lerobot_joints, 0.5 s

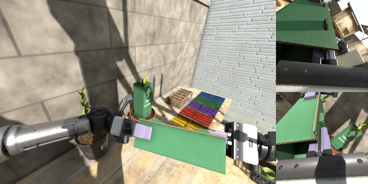R joints 46 44 -15 114 113 -55 -75, 501 -193 358, 27 96 0, 66 -18 73, 2. L joints 105 34 -103 96 17 46 -54, 501 -13 355, -27 -96 0, -70 19 69, 2. Torso joints 293. Base. Head 3 27. Camera 251 5 622, 89 5 -45, 5 -100 0
{"right_j1.pos": 45.9, "right_j2.pos": 43.9, "right_j3.pos": -14.9, "right_j4.pos": 113.8, "right_j5.pos": 113.2, "right_j6.pos": -55.2, "right_j7.pos": -74.9, "right_grip.pos": 3, "left_j1.pos": 105.2, "left_j2.pos": 34.2, "left_j3.pos": -102.9, "left_j4.pos": 96.1, "left_j5.pos": 17.3, "left_j6.pos": 45.8, "left_j7.pos": -53.8, "left_grip.pos": 3, "t1.pos": 292.5, "forward.pos": 0.0, "left.pos": 0.0, "turn_left.pos": 0.0, "pan.pos": 3.0, "tilt.pos": 27.0}

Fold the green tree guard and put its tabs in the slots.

{"right_j1.pos": 46.2, "right_j2.pos": 44.0, "right_j3.pos": -15.1, "right_j4.pos": 113.8, "right_j5.pos": 113.2, "right_j6.pos": -55.3, "right_j7.pos": -74.0, "right_grip.pos": 0, "left_j1.pos": 105.2, "left_j2.pos": 34.2, "left_j3.pos": -102.9, "left_j4.pos": 96.1, "left_j5.pos": 17.3, "left_j6.pos": 45.8, "left_j7.pos": -53.8, "left_grip.pos": 24, "t1.pos": 292.5, "forward.pos": 0.0, "left.pos": 0.0, "turn_left.pos": 0.0, "pan.pos": 3.0, "tilt.pos": 27.2}
